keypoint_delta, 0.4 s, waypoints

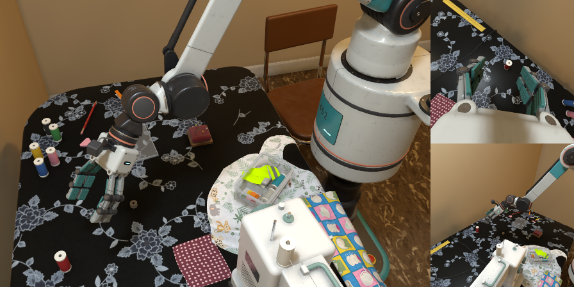R -269 741 559, -46 73 -51, -72 3 69, 81. Camera 942, 1 70 71, 100 -1 0

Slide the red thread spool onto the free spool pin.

R455570488465490503482484519
